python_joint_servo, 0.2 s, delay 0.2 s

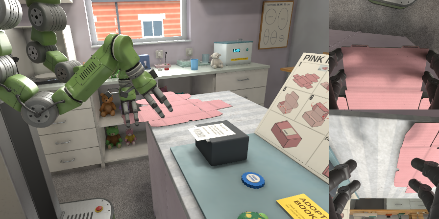R joints -4 -17 44 103 47 -125 -51, 518 -150 954, 49 9 -87, -19 98 0, 80, tips 18 -48 147, 18 48 146, -18 48 147, -18 -48 147. L joints -31 -31 77 60 50 -134 0, 392 13 857, 0 0 -100, -17 99 0, 117, tips 18 68 147, 18 -66 147, -18 -67 147, -18 69 147. Torso joints 710. Base. Camera 441 -850 1208, 12 93 -35, 99 -14 -5
right.servo_j([-0.077, -0.304, 0.774, 1.804, 0.821, -2.182, -0.893])
right.gripper.move(0.080)
right.move_thumb(0.018, -0.048, 0.147)
right.move_index(0.018, 0.048, 0.146)
right.move_middle(-0.018, 0.048, 0.147)
right.move_ring(-0.018, -0.048, 0.147)
left.servo_j([-0.534, -0.548, 1.343, 1.051, 0.868, -2.340, 0.000])
left.gripper.move(0.117)
left.move_thumb(0.018, 0.068, 0.147)
left.move_index(0.018, -0.066, 0.147)
left.move_middle(-0.018, -0.067, 0.147)
left.move_ring(-0.018, 0.069, 0.147)
torso.move(0.710)
base.move(0.000, 0.000, 0.000)

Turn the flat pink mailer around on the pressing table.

left.servo_j([-0.384, -0.647, 1.324, 1.213, 0.917, -2.416, -0.430])
left.gripper.move(0.102)
left.move_thumb(0.018, 0.059, 0.149)
left.move_index(0.018, -0.052, 0.149)
left.move_middle(-0.018, -0.052, 0.150)
left.move_ring(-0.018, 0.052, 0.150)
